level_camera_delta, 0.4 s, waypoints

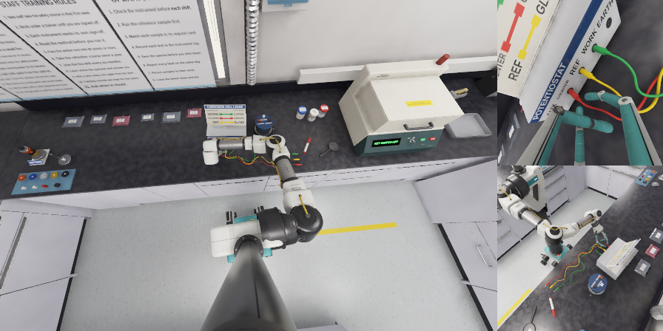R -212 1060 568, -1 74 67, 0 67 -74, 47, tips 0 54 155, 15 8 199, -16 8 199. Base. Camera 1109, 0 93 36, 100 0 0

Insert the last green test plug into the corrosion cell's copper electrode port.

R502492492500500500499t500500500i500500501m501500500 B500500500
